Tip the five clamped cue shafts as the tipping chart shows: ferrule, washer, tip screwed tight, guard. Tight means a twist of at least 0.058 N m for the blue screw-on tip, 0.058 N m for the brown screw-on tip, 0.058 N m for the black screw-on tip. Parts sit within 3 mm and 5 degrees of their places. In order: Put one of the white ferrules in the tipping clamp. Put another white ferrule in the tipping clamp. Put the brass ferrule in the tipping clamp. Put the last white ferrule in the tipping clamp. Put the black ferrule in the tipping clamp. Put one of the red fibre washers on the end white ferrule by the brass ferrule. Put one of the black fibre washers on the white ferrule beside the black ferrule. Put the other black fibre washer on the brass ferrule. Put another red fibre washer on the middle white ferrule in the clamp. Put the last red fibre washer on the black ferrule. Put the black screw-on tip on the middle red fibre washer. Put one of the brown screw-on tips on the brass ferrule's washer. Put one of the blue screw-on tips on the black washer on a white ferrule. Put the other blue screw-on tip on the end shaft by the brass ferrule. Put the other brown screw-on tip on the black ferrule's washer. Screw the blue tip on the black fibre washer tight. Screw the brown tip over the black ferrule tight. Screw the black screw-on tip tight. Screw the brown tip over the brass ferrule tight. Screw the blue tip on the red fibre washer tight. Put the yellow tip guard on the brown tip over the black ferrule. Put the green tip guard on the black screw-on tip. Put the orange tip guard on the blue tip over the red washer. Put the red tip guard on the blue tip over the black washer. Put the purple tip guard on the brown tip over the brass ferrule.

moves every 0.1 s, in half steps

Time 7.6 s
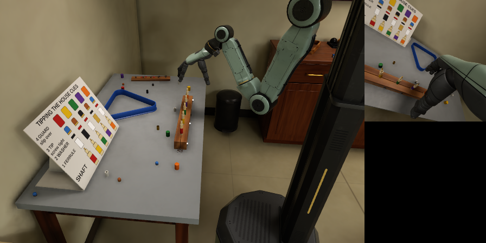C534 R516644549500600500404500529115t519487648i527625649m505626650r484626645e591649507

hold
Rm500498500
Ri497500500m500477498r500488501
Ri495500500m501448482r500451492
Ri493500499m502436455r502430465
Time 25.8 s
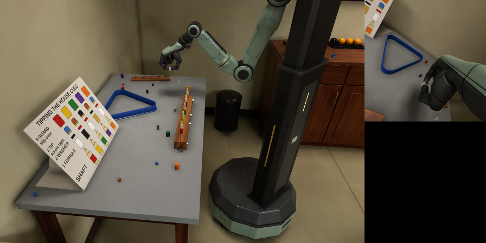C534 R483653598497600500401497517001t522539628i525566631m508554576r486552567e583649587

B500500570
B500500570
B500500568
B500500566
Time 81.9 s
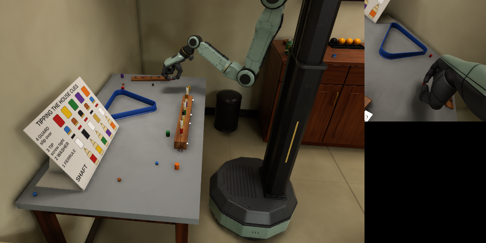C534 R486673610496600501400496505000t522542629i525566632m508554578r487550570e589651577

R546480420497466498500
R546476420498466499500
R544474419498464499500
R544474419497464498500
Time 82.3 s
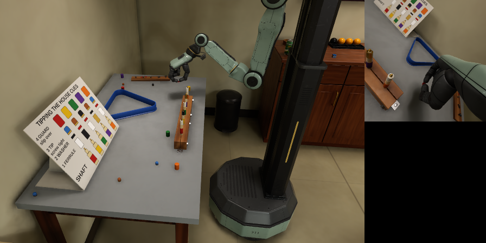C534 R497667593496600501402496479000t522542629i525566632m508554578r487550570e597652573

R543474420497466498500
R539480429498470499500
R531488444498478499500t500505498
R523498462497488498500
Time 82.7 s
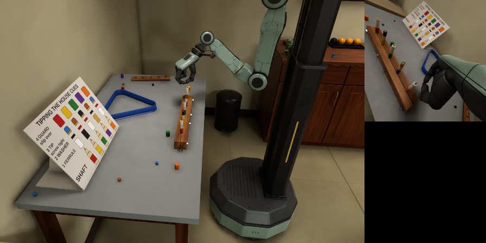C534 R505663577496600500409496458000t522542629i525566632m508554578r487550570e602652570

R515506476
R507508488498498499500
R501508496
hold
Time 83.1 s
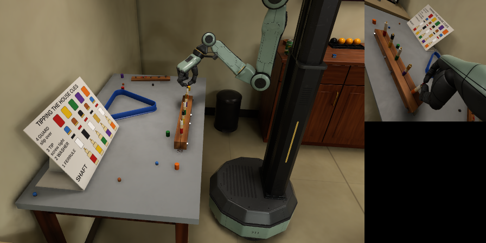C534 R507664574497600499410497456000t522542629i525566632m508554578r487550570e604652570

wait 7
R502500501
hold
hold
hold
hold
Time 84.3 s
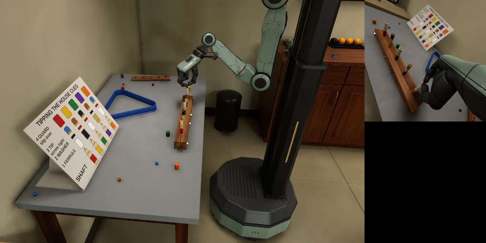C534 R507665574497600499410497456000t522542629i525566632m508554578r487550570e604652570

R499504502
R499506502i501494496
R500506500
R500506500
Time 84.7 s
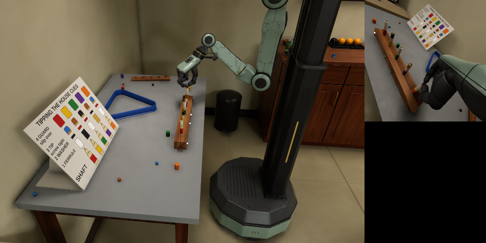C534 R507666574497600499410497456000t522541629i525566631m508554578r487550570e605652569

R500508500
R500508500
R500508500
hold
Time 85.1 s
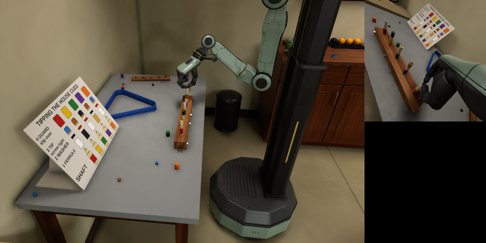C534 R507667574497600499410497456000t522541629i525566631m508554578r487550570e605652569

hold
hold
R500502500t500503499i500497499
Rt500501500i500499500
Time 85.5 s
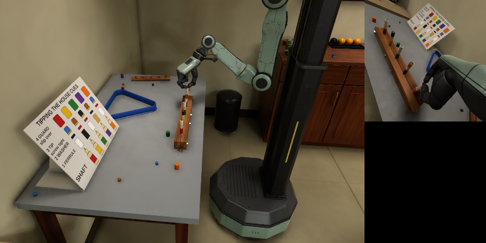C534 R507667574497600499410497456000t522541629i525566631m508554578r487550570e606652569

Rt500499500i500501500
R500502500
Rt500498500i500502500
Rt500498500i500502500
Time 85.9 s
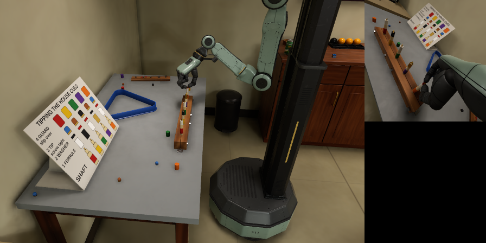C534 R507668574497600499410497456001t522540629i525567631m508554578r487550570e606652569

Rt500495500i499506500m500500501r500500501
R500498500t501493500i499510500m500499506r500499505
R498488506m500499508r500499506
R493476517t500499500i499505500m500499508r500499506
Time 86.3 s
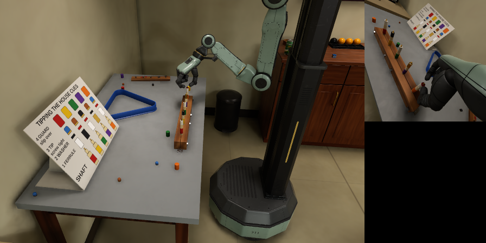C534 R507666575497600499410497456012t522533629i524577631m508553585r487549575e605652569

R483482540t500501499m500500505r500499505
R476496564m500500503
R468510581m500500502r500500502
R467520590r500500501
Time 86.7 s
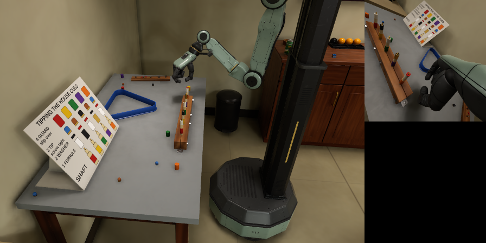C534 R501666590497600498410497456011t522535628i523578631m508552589r487549579e596652574

R466524591
R466524591
R466524591
R466524594
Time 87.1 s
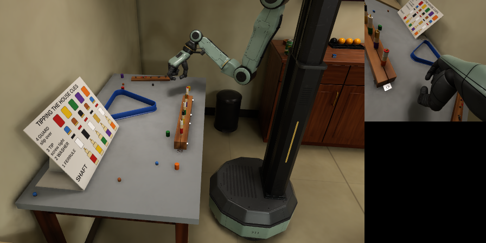C534 R493672610497600498410497456011t522535628i523578631m508552589r487548579e585650582

R466522594
R466520594
R466520594
R466520591
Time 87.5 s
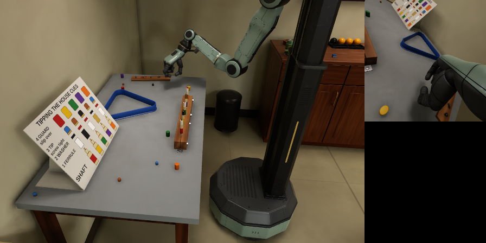C534 R486676631497600498410497456011t522535628i523578631m508552589r487548579e575645594

R465518593
R466514594
R466514594
R466514591
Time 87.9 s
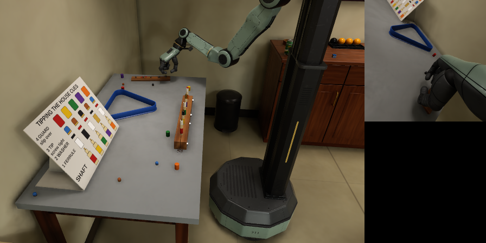C534 R479680649497600497410497456011t522535628i523578631m508552589r487548579e565637608

R470514579
R474516563
R484516543
R491516523
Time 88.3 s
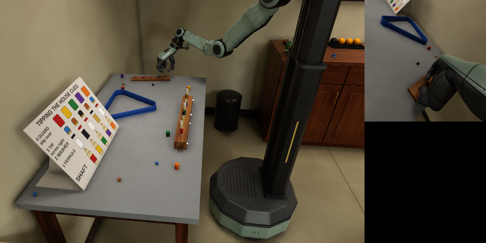C534 R474684665497600498410497456011t522535628i523578631m508552589r487548579e558627620

R496512509
R498508503
hold
hold
hold
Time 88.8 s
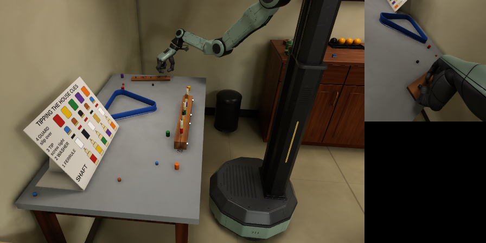C534 R473685665497600498410497456011t522535628i523578631m508552589r487548579e557626621

R498510496
R496518495
R498522496
R498522499
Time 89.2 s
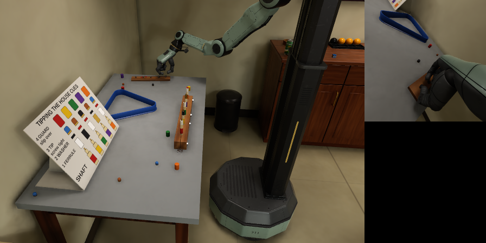C534 R473688665497600498410497456011t522535628i523578631m508552589r487548579e557626620

R500518500
R500512500
R500506500
R500504500
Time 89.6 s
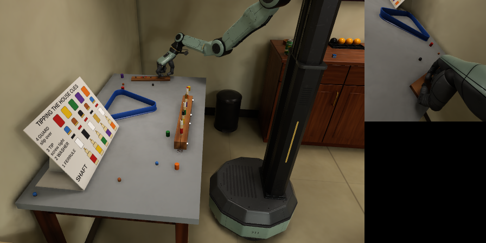C534 R473692665497600498410497456011t522535628i523578631m508552589r487548579e557626621

hold
hold
hold
Rt500503500i501496499
Rt500505500i501494499
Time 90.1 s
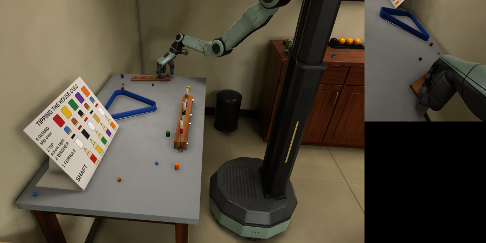C534 R473692665497600499410497456009t522536628i524576631m508552589r487548579e557626621

Ri501495500
Ri500495500
Ri500495500
Rt500501500i501495500
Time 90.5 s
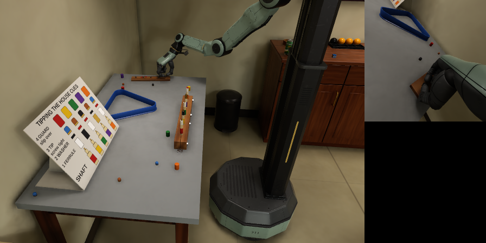C534 R473692665497600499410497456002t522540628i524570631m508552589r487548579e557626621

Rt500502500i501495500
Rt500504500i501495500
Rt500501500i499500500
Rt500502499i500498499
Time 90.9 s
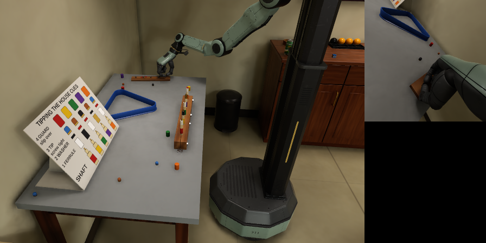C534 R473692665497600499410497456000t522541629i525567631m508552589r487548579e557626621

Rt500503498i500497498m500500496r500500497
Rr500500496
Rt501504498i501495498m500500496
Rm500500496r500500497
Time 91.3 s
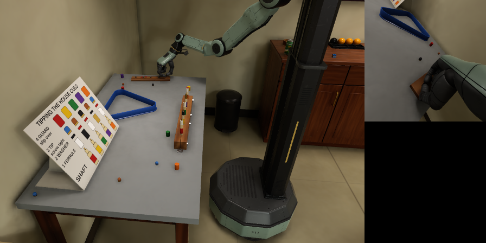C534 R473692665497600499410497456000t522541629i525566631m508552585r487548576e557626621

Rm500500496r500500497
Rm500500496r500500497
Rm500500496r500501497
R501496498
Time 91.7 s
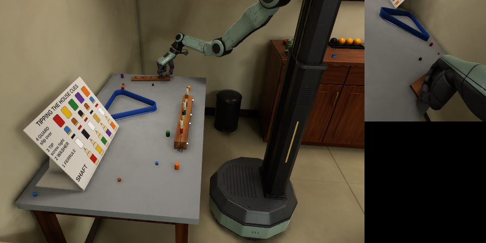C534 R473692665497600499410497456000t522541629i525566631m508553579r487549572e557626621

R501490496
R500484493t500503499i501496498m500501499r500501498
R503484490i500497498m500501501r500501499
R504484481m500500502r500500501
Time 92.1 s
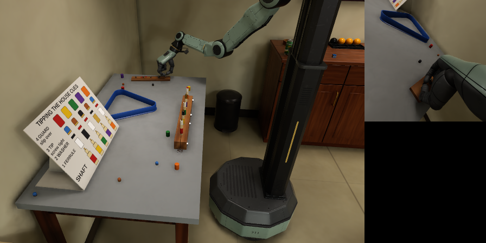C534 R473689663497600499410497456000t522541628i525566631m508553579r487550570e558627619

R505482469m500500503
R507480453500498500500r500500502
R511482434
R514486419
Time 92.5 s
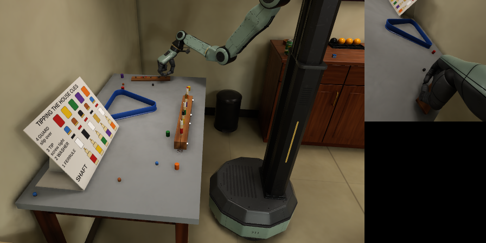C534 R475685653497600499411497455000t522541628i525566631m508553581r487550572e562634611

R517490406i501497498
R517492399i501496498m500500499r500500499
R516492396t501504499m500500498r500500498
R514490396
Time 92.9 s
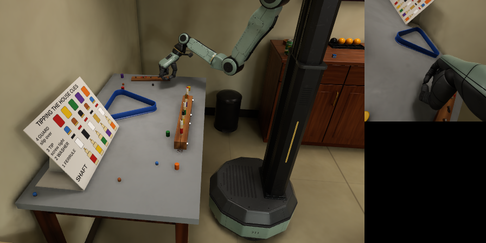C534 R479682629497600500411497455000t522541629i525566631m508553580r487550571e570643597

R512488398m500500498r500501498
R512486398
R511484397
R510482398
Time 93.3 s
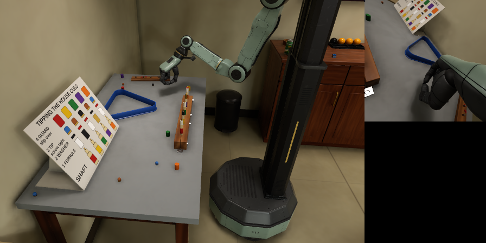C534 R481678606497600499411497455000t522541629i525566631m508553578r487551569e578648585

R509480400
R506478400498502499500
R506478400
R506476400499502502500
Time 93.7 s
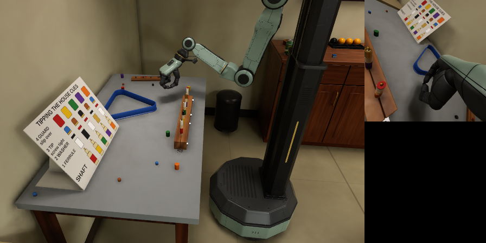C534 R483674584497600500410497457000t522541629i525566631m508553578r487551569e584650577

R506474400499502502500
R509476400
R509476400
R509478400497502500500
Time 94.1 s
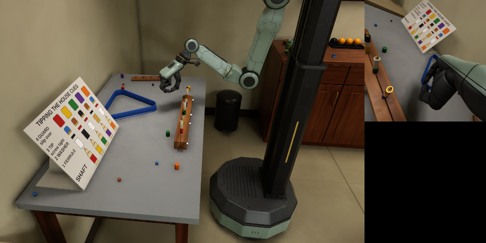C534 R485669564497600500410497458000t522541629i525566631m508553578r487551569e588651572

R510478398
R512480398
R516482400
R519484400
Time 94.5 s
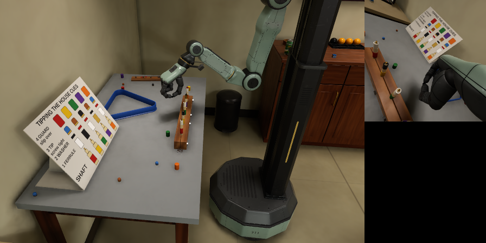C534 R488664542497600500409497459000t522541629i525566631m508553578r487551569e589651568

R519486400
R523488400
R526492400498498499500
R527496401
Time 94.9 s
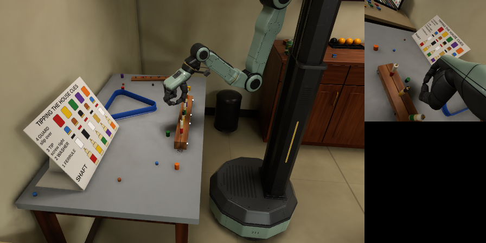C534 R493662517497600499409497458000t522541629i525566631m508553578r487551569e588651564

R529498402498496499500
R527500408
R521504424
R516510445499498502500
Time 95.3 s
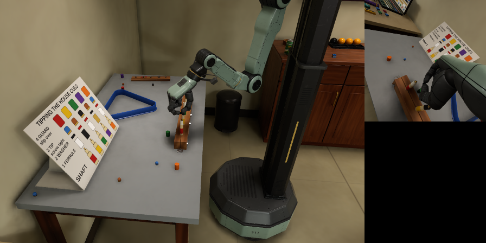C534 R499662498497600499410497457000t522541629i525566631m508553578r487551569e586650559

R511512464
R507510480498498499500t500503499
R503508492t500502499i500497498m500500501r500499501
R500506497m500500502r500499502
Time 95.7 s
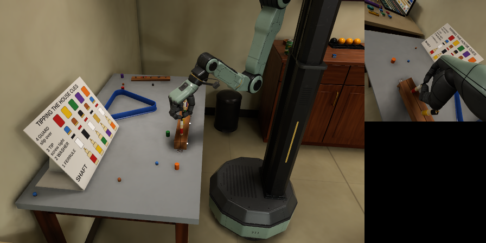C534 R500665494497600499410497456000t522541629i525566631m508553579r487551570e587650558

Rm500500503r500499503
hold
hold
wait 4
R500504500
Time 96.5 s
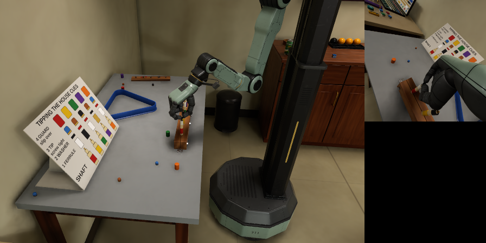C534 R500665494497600499410497456000t522541629i525566631m508553581r487550572e587650558

R500506500
R500508500
R500508500
R500510500
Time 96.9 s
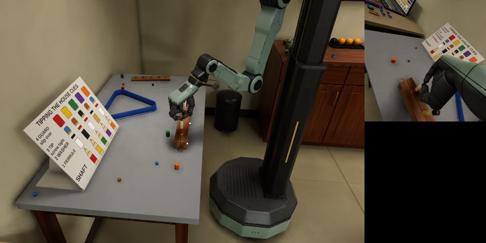C534 R500666494497600499410497456000t522541629i525566630m508553581r487550572e587650558

R500512500
hold
Rt501503499
Rt501504499m500500499r500500499
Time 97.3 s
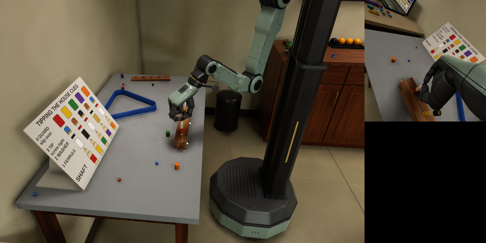C534 R500667494497600499410497456000t522541629i525565630m508553581r487550572e587650558

Ri500497499m500500498r500500498
Rt501503499i501498500
R502504501t500501499i500499500m500500501r500500501
R502506501t500499500i500501500
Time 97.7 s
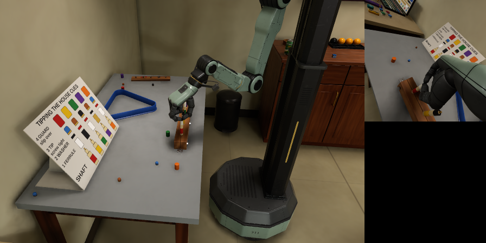C534 R500667494497600499410497456000t522542629i525565630m508553580r487550571e587650558

hold
Rt500498500i500501500
Rt500498500i500501500
Rt500496500i499503500
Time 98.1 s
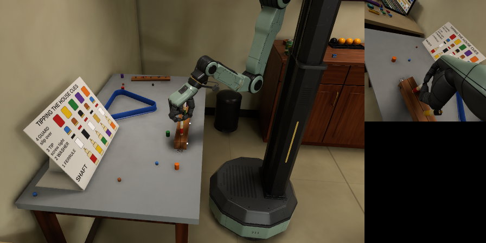C534 R500668494497600499410497456001t522540629i525567630m508553581r487550572e588650559

Rt500494500i498509500m500500503r500499502
Rt500494500i498511500m500499504r500499505
Rt500497500i499507501m500498505r500499505
Rt501500500m500500505r500499504
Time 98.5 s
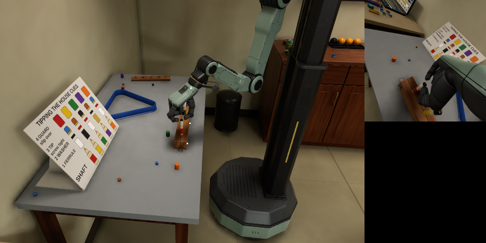C534 R500668494497600499410497456012t522534629i523578630m508552585r487549577e588650559

Rt500501500r500500503
hold
R499496502m500500501r500500501
R499482504
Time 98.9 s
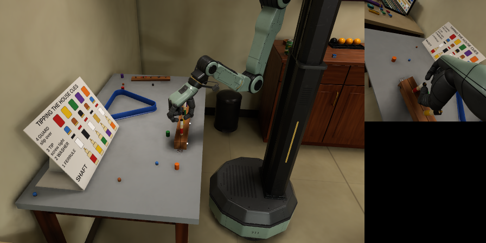C534 R500667494497600499410497456011t522535629i523578631m508553589r487549580e588650559

R497464510
R493454530500502500500
R487454552500504500500
R481470577500508500500
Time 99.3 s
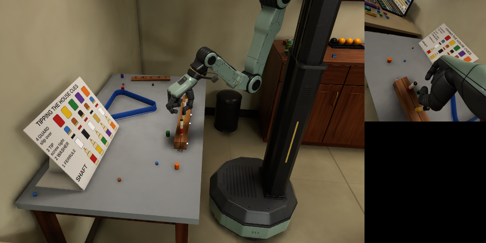C534 R498658501497600499410496457011t522535629i523578631m508552589r487548580e585650558

R478488595500510500500
R478504602500512500500
R476514604503514500500
R478518602503514500500
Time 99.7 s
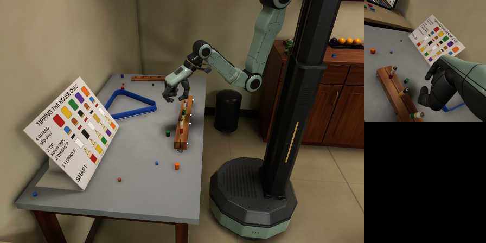C534 R493658523497600499406496465011t522535629i523578631m508552589r487548580e588651564

R480520602502516501500
R481522600502518501500
R483522601502520501500
R485522603500520500500
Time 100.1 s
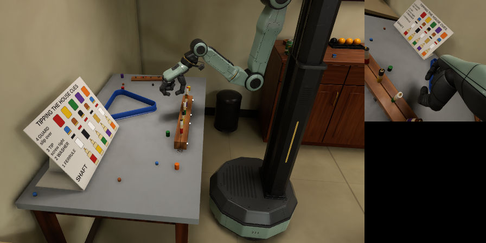C534 R489663545496600499403496478011t522535629i523578631m508552589r487548580e592651568

R486522601503520500500
R486522601503522500500
R488524602503522500500
R488524602502522501500
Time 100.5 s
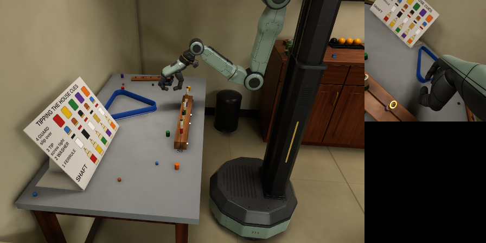C534 R486668568497600499400497493011t522535629i523578631m508552589r487548580e593652571

R489522601502524501500
R489522601503524500500
R489522601503524500500
R488522602502524501500
